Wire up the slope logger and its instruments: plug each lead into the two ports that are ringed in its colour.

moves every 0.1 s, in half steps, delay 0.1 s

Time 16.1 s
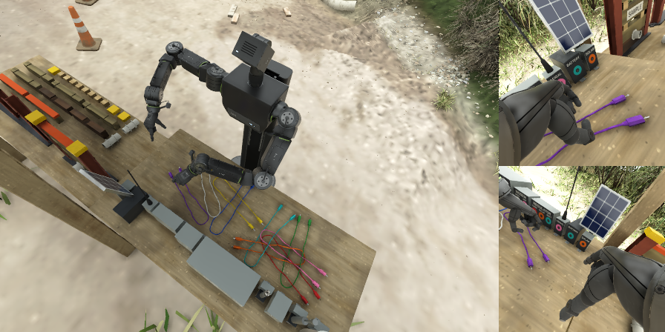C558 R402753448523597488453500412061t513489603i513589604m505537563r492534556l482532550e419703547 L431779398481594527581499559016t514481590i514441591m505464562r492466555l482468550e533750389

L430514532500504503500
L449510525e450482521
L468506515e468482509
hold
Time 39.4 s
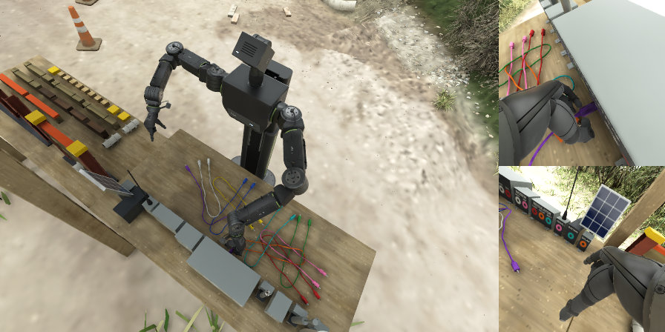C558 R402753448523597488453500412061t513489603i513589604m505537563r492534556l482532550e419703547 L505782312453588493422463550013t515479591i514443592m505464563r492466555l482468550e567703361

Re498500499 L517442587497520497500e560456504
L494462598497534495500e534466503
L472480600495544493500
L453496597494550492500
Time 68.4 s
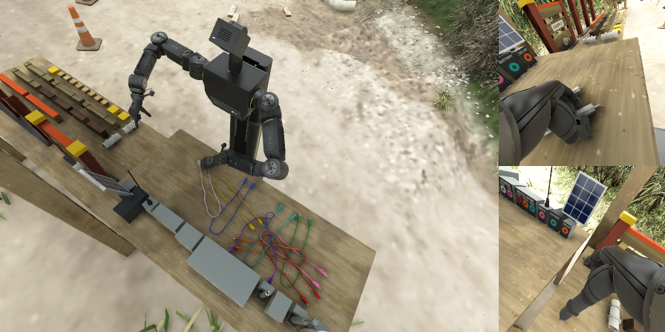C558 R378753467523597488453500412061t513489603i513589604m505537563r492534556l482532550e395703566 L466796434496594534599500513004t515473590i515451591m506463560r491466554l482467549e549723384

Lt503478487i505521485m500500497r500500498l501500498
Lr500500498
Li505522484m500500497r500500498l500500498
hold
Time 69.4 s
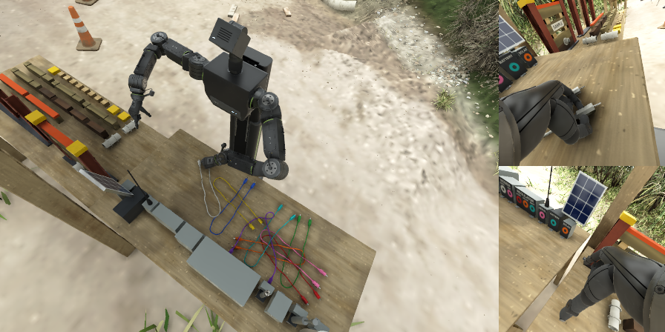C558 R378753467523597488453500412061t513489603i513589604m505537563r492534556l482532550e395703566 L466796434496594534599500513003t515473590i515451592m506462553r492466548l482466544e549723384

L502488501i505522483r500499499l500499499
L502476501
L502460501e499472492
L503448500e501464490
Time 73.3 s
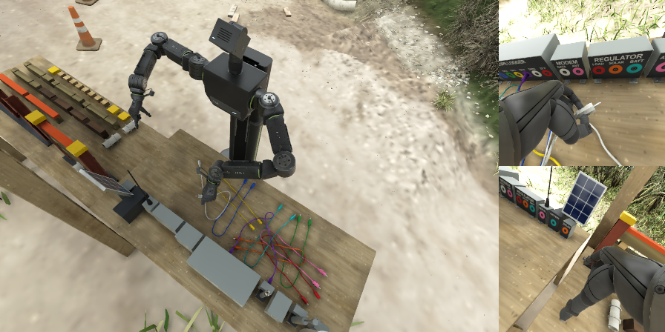C558 R378753467523597488453500412061t513489603i513589604m505537563r492534556l482532550e395703566 L467774367464591521496476597003t515473590i515451592m506462553r492465547l481465543e555709382

L522504445507448501500
L523506446507448501500
L523504446506448502500e486502498
L525506447506448502500
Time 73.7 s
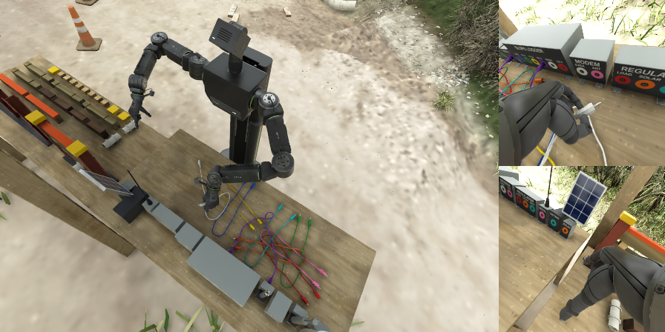C558 R379753467523597488453500412061t513489603i513589604m505537563r492534556l482532550e395703566 L470775358459590514469472591003t515473590i515451592m506462553r492465547l481465543e554710382

L525506450507448504500
L526506451507448504500
L525508453506448505500
L524510452506448505500
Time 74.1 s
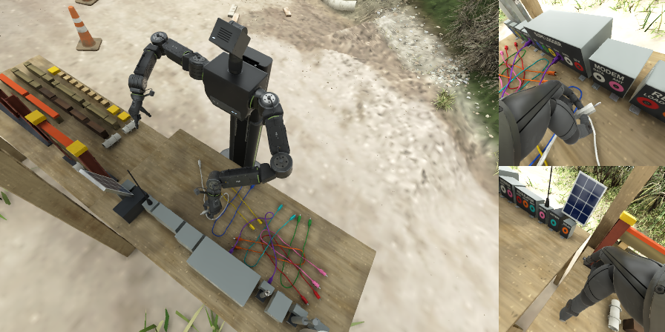C558 R379753467523597488453500412061t513489603i513589604m505537563r492534556l482532550e395703566 L474776350454589505445468577003t515473590i515451592m506462553r492465547l481465543e552711382

L518518455506448505500
L513528458506450505500
L505536467503458505500e466518500
L500540473502466504500
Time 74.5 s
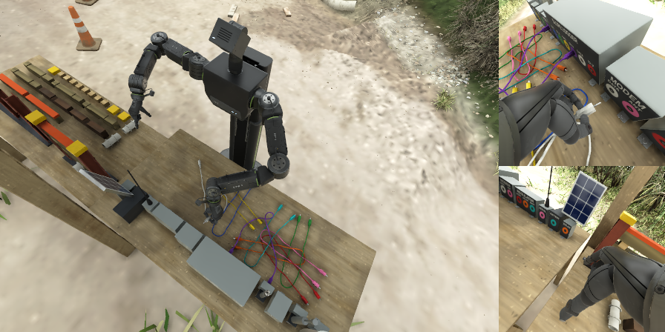C558 R379753467523597488453500412061t513489603i513589604m505537563r492534556l482532550e395703566 L476780342452588495428464559003t515473590i515451592m506462553r492465547l481465543e549713382

L493540478500478503500
L490536478
L489524482
L492514485
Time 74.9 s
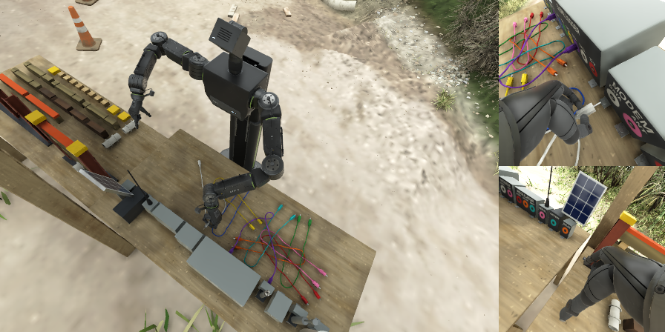C558 R379753467523597488453500412061t513489603i513589604m505537563r492534556l482532550e395702566 L474786338452587491423462551003t515473590i515451592m506462553r492465547l481465543e544716382

L497506492500500500500
hold
L500498500
hold
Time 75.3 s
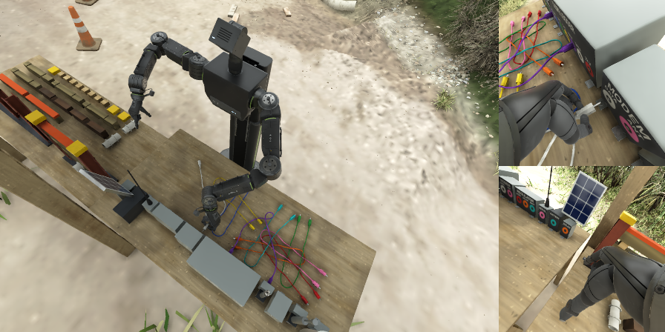C558 R379753467523597488453500412061t513489603i513589604m505537563r492534556l482532550e395703566 L473787337452587491423463551003t515473590i515451592m506462553r492465547l481465543e542717382

Lt502479486i505522482r500499499
hold
hold
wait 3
L500500494505504497500
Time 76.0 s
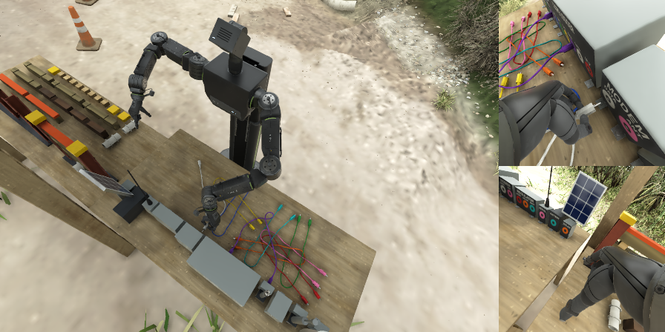C558 R379753467523597488453500412061t513489603i513589604m505537563r492534556l482532550e395702566 L473787337452587491423463551003t515473590i515451592m506462553r492464547l481465543e542717382

L498502490508506494500
L496502486508506494500
L495500488
L495498488
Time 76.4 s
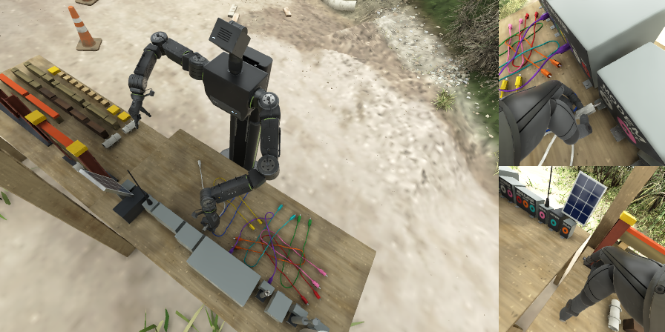C558 R378753467523597488453500412061t513489603i513589604m505537563r492534556l482532550e395702566 L473787336454589496423463552003t515473590i515451592m506462553r492464547l481465543e539717382

L494498489
L495498490
L495500490
hold
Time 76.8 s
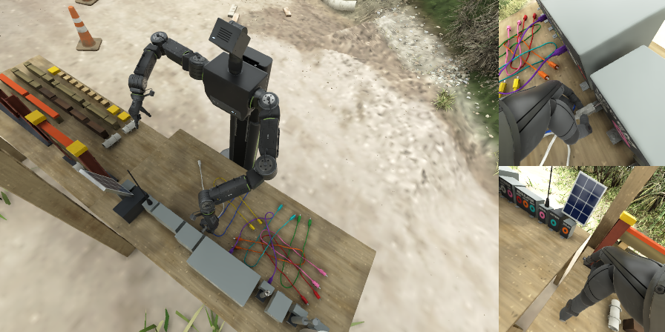C558 R379753467523597488453500412061t513489603i513589604m505537563r492534556l482532550e395703566 L471787334454589496423463552003t514473590i515451592m506462553r492464547l481465543e537717382

hold
hold
hold
L498498496
L495498493
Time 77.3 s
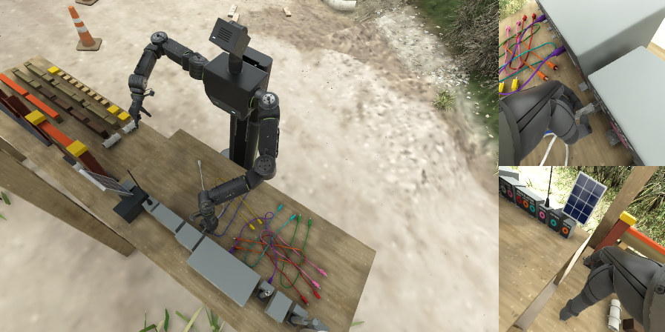C558 R379753467523597488453500412061t513489603i513589604m505537563r492534556l482532550e395702566 L471787333454589496423463552003t514472590i515451592m506462553r492464547l481465543e537717382

L494498492
L492498491
L491498489
L489498488
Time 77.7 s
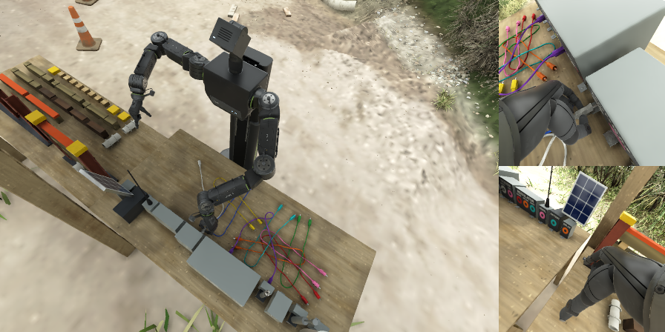C558 R379753467523597488453500412061t513489603i513589604m505537563r492534556l482532550e395702566 L470787332454589496423463552003t513472590i515451592m506462553r492464547l481465543e535717382

L489498488
L489498488
L488498487
L485498487
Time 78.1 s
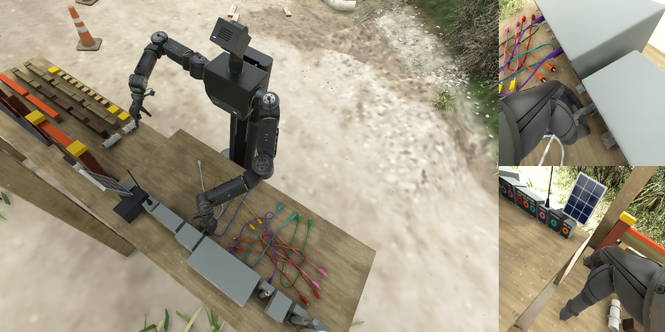C558 R379753467523597487453500412061t513489603i513589604m505537563r492534556l482532550e395702566 L470787331454589496423463552003t512472589i515451592m506462553r492464547l481465543e533718383

hold
L488498490
hold
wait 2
L495498496t507481489i505521485
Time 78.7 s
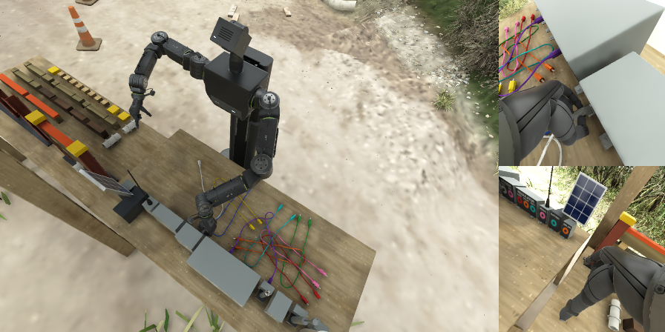C558 R379753468523597487453500412061t513489603i513589604m505537563r492534556l482532550e395702566 L469787331454589495423463551003t510472589i515450592m506462553r492464547l481465543e532718383

L500498500t505486493i503516490
L503498503t502495498i501506497
L503498505t500501500i499500500
Li499499500
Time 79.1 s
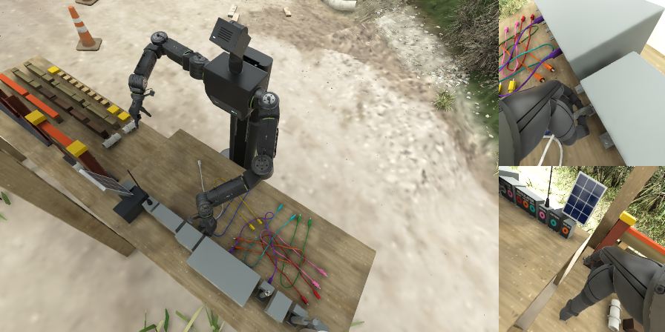C558 R378753467523597488453500412061t513489603i513589604m505537563r492534556l482532550e395702566 L470787331454589496423463552004t511473589i515449592m506462553r492464547l481465543e534718382

Lt500502500i500499500
Lt500502499i500499499
L505500504t500505500i500495499m500500501r500501501l500500501
L508500509t502506501m500501505
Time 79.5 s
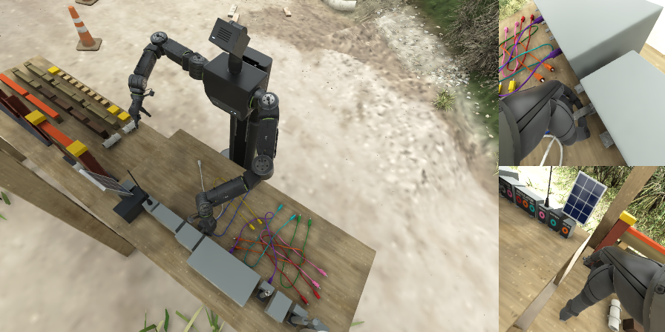C558 R378753467523597488453500412061t513489603i513589604m505537563r492534556l482532550e395702566 L469787331454589496423463552009t510476589i515446592m506462553r492464547l481465543e534718382

L511502518t503503502m500502506r500500504l500501503e513496498
L514500523t503500501i500499500m500501506r500501503l501502505e517492496
L516500524m500500505r500501506
L514500520t501499500i500501500l500500503
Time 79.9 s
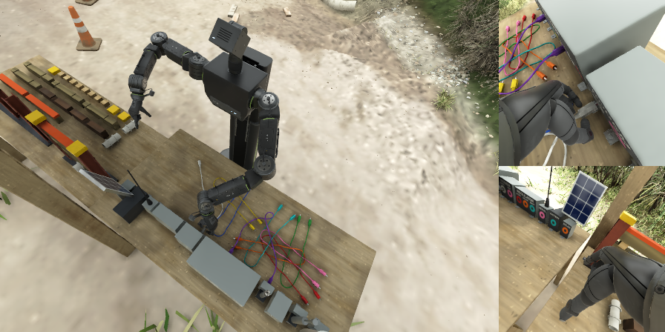C558 R378753467523597488453500412061t513489603i513589604m505537563r492534556l482532550e395703566 L471787334454589496423463552013t513478590i515443592m506464560r492466551l482467547e537717382

Lt501499500r500501504l500500501
Lr500500502l500500501
Lt501498500i500503500l501500502
Lt500496500i500505500
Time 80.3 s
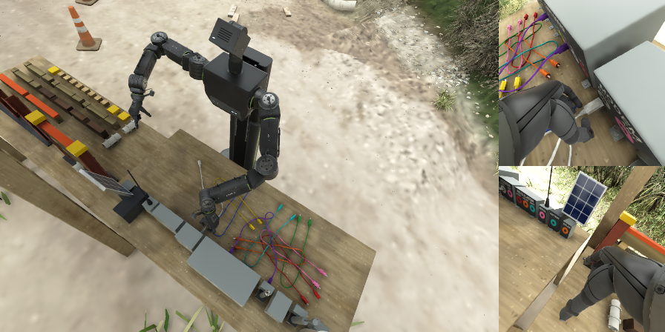C558 R379753467523597488453500412061t513489603i513589604m505537563r492534556l482532550e395703566 L472787336454589496423463552011t514477590i515445592m506463562r492466555l482467549e539716382

Lt500496500i500505500
Lt500497500i501505500
Lt500498500i500505500
Lt500498500i500505500
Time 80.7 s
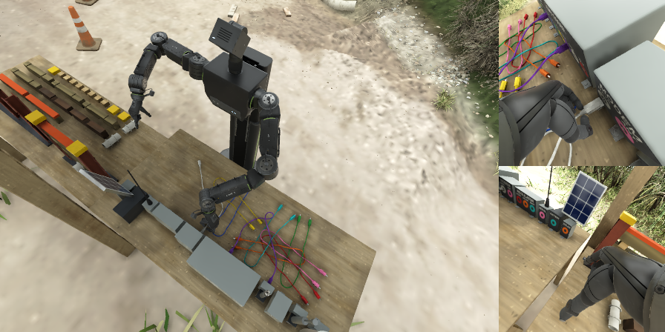C558 R379753467523597488453500412061t513489603i513589604m505537563r492534556l482532550e395703566 L472787336454589496423463552004t514473591i515451592m506463562r492466555l482467550e539716382

Lt500498500i501505500
Lt500497500i501505500
Lt500496500i500500499
L500498500t500497498i500504497l500500499
Lt501491494i502510493m500500498r500500498l500500498
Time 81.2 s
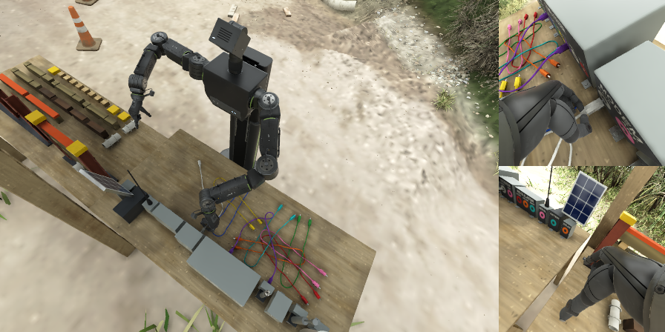C558 R379753467523597488453500412061t513489603i513589604m505537563r492534556l482532550e395703566 L472787336454589496423463552000t514471591i516454592m506463562r492466555l482467550e539716382

Lt502485491i503516490m500500497
Lt503484491i504516490r500500497l500500498
Lm500500497l500500498
Lr500500498
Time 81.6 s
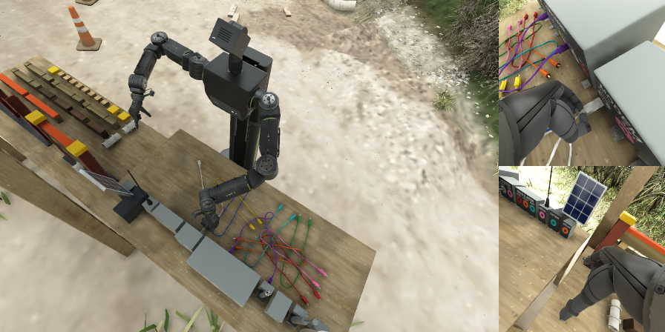C558 R379753467523597488453500412061t513489603i513589604m505537563r492534556l482532550e395703566 L472787336454589496423463552000t515470590i516456591m506463559r492466553l482467548e538716382

Lm500500497r500500498l501500498
Lr500500498
hold
Lm500500498r500500498l500500498
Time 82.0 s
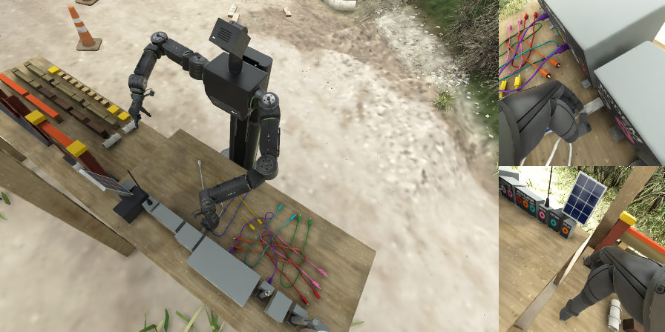C558 R379753467523597488453500412061t513489603i513589604m505537563r492534556l482532550e395703566 L472787336454589496423463552000t515470590i516456591m506463556r492466550l483467545e538716382

L500498497
L497498495
L495498493m500499498r499499498l500499499
L492498491
L491498489
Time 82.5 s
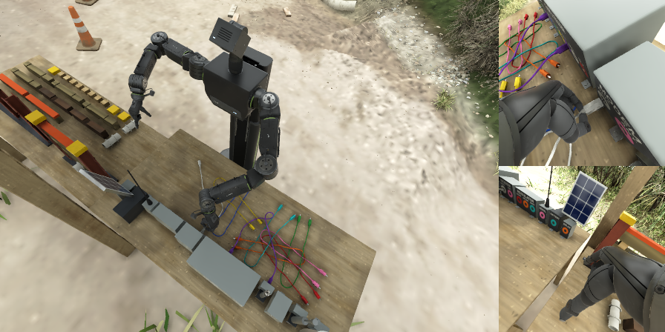C558 R379753467523597487453500412061t513489603i513589604m505537563r492534556l482532550e395703566 L472787336454589496423463552000t514469589i516456592m506462553r491466548l482466544e538717382

L489498485
L488498484
L486498483
L484498481
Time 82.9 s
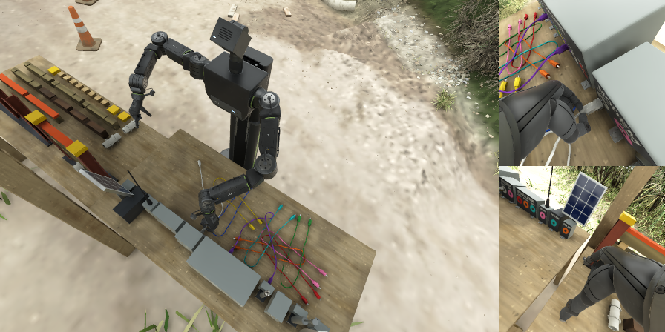C558 R379753468523597487453500412061t513489603i513589604m505537563r492534556l482532550e395703566 L472787335454589496423463552000t514469589i516455592m506462553r491465548l482466543e536717382

L483498483
hold
hold
hold
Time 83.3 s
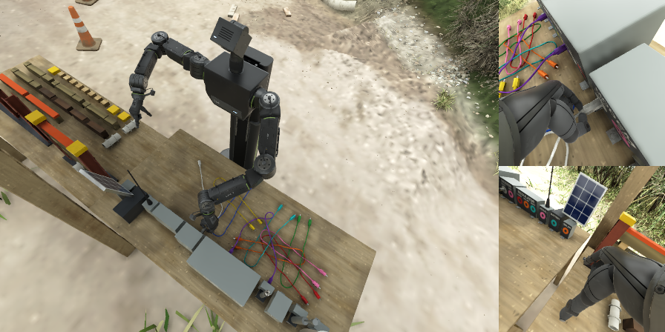C558 R379753468523597487453500412061t513489603i513589604m505537563r492534556l482532550e395703566 L471788334454589496423463551000t513469589i516455592m506462553r491465548l482466543e535717382

hold
L494498492
L500498500
L503498503
L503498505
Li504517488r500499499l500499499
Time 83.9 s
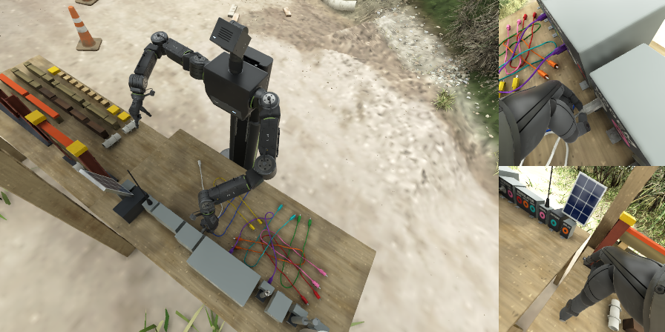C558 R379753467523597488453500412061t513489603i513589604m505537563r492534556l482532550e395703566 L471788334454589496423463552000t514469589i516455592m506462553r491465548l482466543e537717382

Li504516489r500499500
Lt502490495i503510493m500500502r500500501l500500501
Lt500501500i500498498m499500505r500501505l500501503
L500496500t500508501i499490500m499502507r500502505l501503505
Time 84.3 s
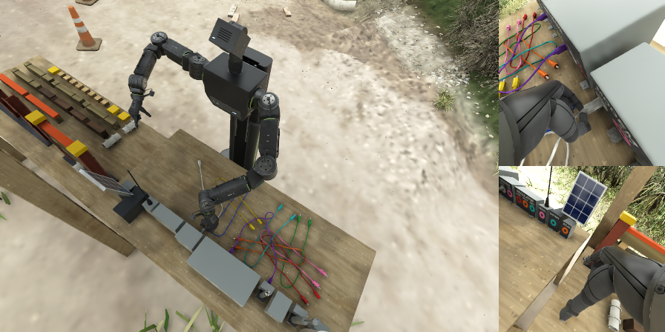C558 R379753467523597488453500412061t513489603i513589604m505537563r492534556l482532550e395703566 L472788335454589496423463552000t515469589i516455592m506462554r491465548l482465543e538717382

Lt500509501i499489500m500501504r500501506l501502505
Lt500508501i499490500m500500502
L502496501t500503500i500496500m500500503l500500502
L505484504r500500501
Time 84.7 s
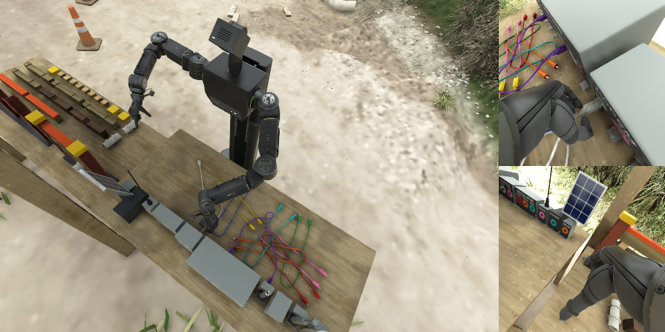C558 R378753467523597488453500412061t513489603i513589604m505537563r492534556l482532550e395703566 L471787335454589496423463552012t514478590i514443591m505463559r492467554l482468549e538717382

L508468509i500501500l500500501
L517446523e529458491
L525432538500502500500t499503500i499498500e542434489
L531434556500510500500e549428489
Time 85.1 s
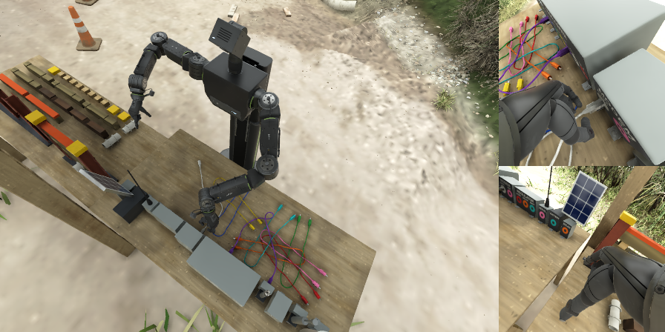C558 R378753467523597488453500412061t513489603i513589604m505537563r492534556l482532550e395703566 L472782336454589496423463552012t514478590i515443591m505464562r492467555l482468550e542712381

L532446570500520497500
L524464573498532496500
L512480571497540495500
L500492567494548495500
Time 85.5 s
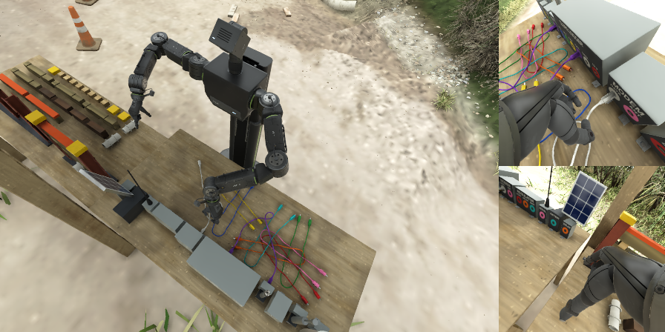C558 R379753467523597488453500412061t513489603i513589604m505537563r492534556l482532550e395703566 L476774347455589499429464561016t514480590i514441591m505464562r492467555l482468550e550705381

L492498564494550495500
L487502563494552495500
L485504563493550496500
L486506562493552496500e507496501
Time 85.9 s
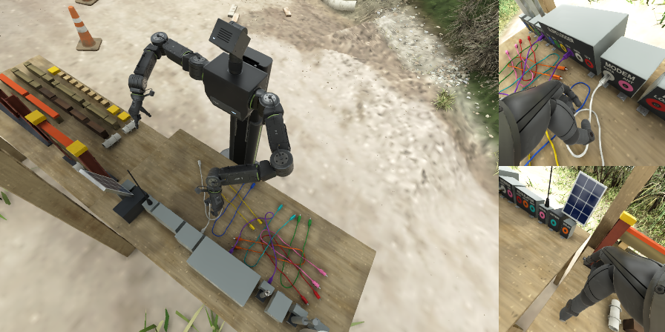C558 R379753467523597488453500412061t513489603i513589604m505537563r492534556l482532550e395703566 L475774357459591508447469579016t514481590i514441591m505464562r492467555l482468550e553704381

L485506563491552498500e507496501
L486506562493552499500e504498501
L485506563493550499500e503496500
L484506561493550499500
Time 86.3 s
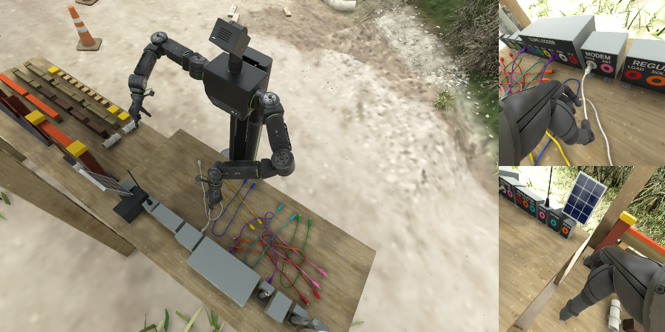C558 R379753467523597488453500412061t513489603i513589604m505537563r492534556l482532550e395703566 L472775367463592515471473592016t514481590i514441591m505464562r492467555l482468550e553704381

L483506562492550501500
L483506562492552501500
L484506561493552502500
L484506561493552502500
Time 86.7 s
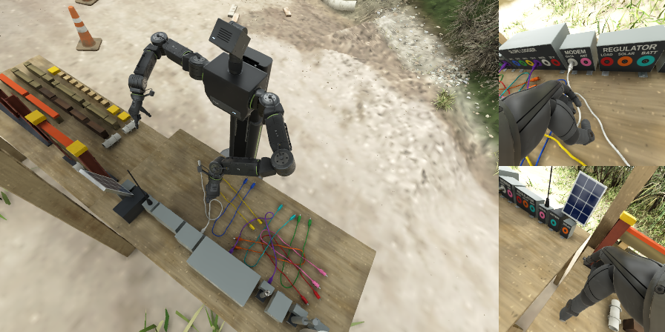C558 R379753467523597488453500412061t513489603i513589604m505537563r492534556l482532550e395703566 L469776376468593520497478597016t514481590i514441591m505464562r492467555l482468550e553704381

L486506562493550502500
L485506563492550503500
L483506562492550503500e494498498
L484506561493552505500
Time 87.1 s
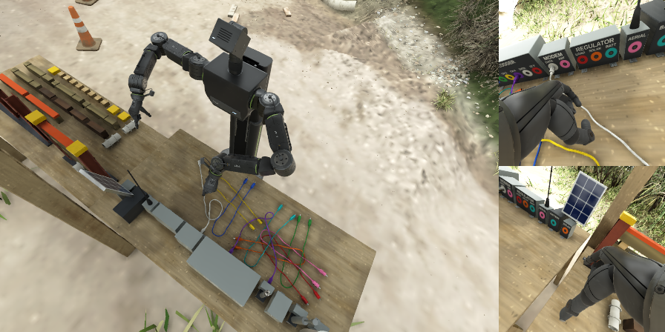C558 R379753467523597488453500412061t513489603i513589604m505537563r492534556l482532550e395703566 L467777386474593524524482595016t514481590i514441591m505464562r492467555l482468550e553705381

L484506561493552505500
L484506561495552506500
L484506561495550506500
L484504561493550508500
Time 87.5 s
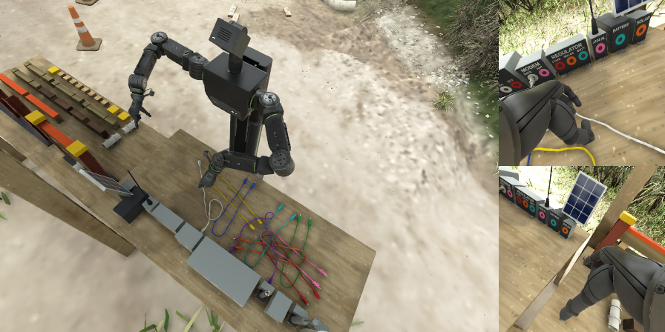C558 R378753467523597488453500412061t513489603i513589604m505537563r492534556l482532550e395703566 L464778396479594527550486585016t514481590i514441591m505464562r492467555l482468550e552706381

L484504561493550508500e481496497
L484506561493552508500e479496497
L484506561496552507500
L483506562496552507500
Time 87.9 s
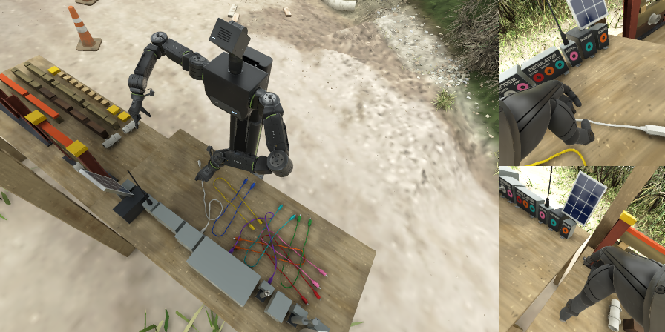C558 R379753467523597488453500412061t513489603i513589604m505537563r492534556l482532550e395703566 L461779405483594529572492569016t514481590i514441591m505464562r492467555l482468550e549705381

L485506563496550507500
L486506562498550509500
L484506561498550509500
L487504552499546507500
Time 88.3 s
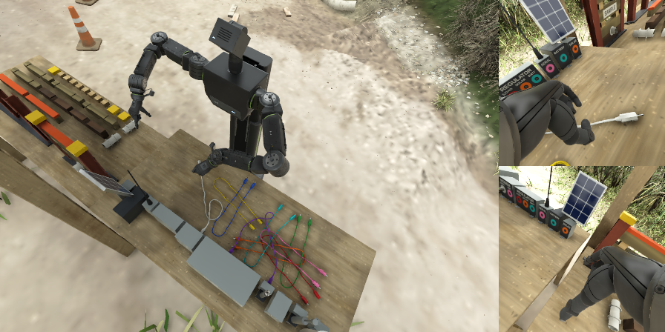C558 R378753467523597488453500412061t513489603i513589604m505537563r492534556l482532550e395702566 L458780415488594531589496546016t514481590i514441591m505464562r492467555l482468550e544706380

L488504545499538507500
L491502535500530506500
L495502527499522504500
L498500517e482492500
